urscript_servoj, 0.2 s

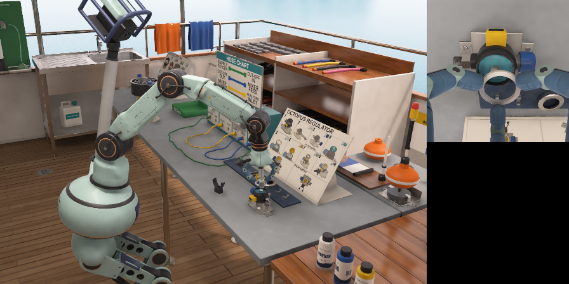R joints 30 28 77 11 61 -111, 508 -270 107, 9 2 -100, 23 97 4, 39, tips 0 -25 133, 25 15 132, -24 14 132. Torso joints 154. Base. Camera 50 -1683 883, 17 91 -38, 98 -19 0
servoj([0.5202, 0.4933, 1.3461, 0.1851, 1.0653, -1.9339])
rq_move(186)
set_thumb([0.000, -0.025, 0.133])
set_index([0.025, 0.015, 0.132])
set_middle([-0.024, 0.014, 0.132])
set_torso([0.154])
set_base([0.000, 0.000, 0.0000])

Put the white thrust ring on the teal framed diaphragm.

servoj([0.5225, 0.5031, 1.3333, 0.1794, 1.0763, -1.9244])
rq_move(212)
set_thumb([0.000, -0.021, 0.131])
set_index([0.020, 0.011, 0.130])
set_middle([-0.020, 0.012, 0.130])
